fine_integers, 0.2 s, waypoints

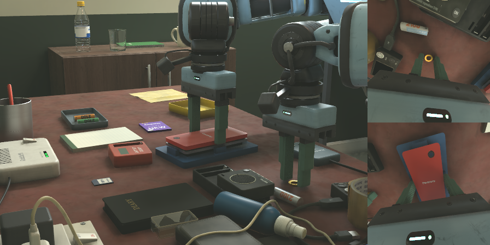R 566 20 42, 0 0 -100, 19 -98 0, 71. L 506 223 16, 0 1 -100, 19 -98 -1, 27. Camera 954 828 300, -37 -89 -26, -92 39 0
56570,1994,4182,31235,3018,31,7099,50552,22269,1585,-31169,-2964,23,2685

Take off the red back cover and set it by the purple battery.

56343,903,5704,31236,3016,24,6500,50556,22265,2593,-31162,-2973,10,2685
